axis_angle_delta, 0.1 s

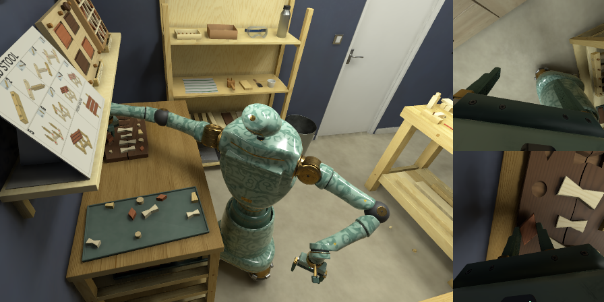R 222 -835 933, -8 -20 -98, -93 36 0, 32. L 348 383 701, 0 0 -100, 0 -100 0, 110. Base. Camera 1039 207 1869, -71 -28 -64, -43 90 8

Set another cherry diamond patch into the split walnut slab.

right position: 0.0 0.1 -0.2; rotation: 0.04 0.03 -1.00 0.3; gripper: 0.0
left position: 0.0 0.0 0.0
base: 0.0 0.0 0.0
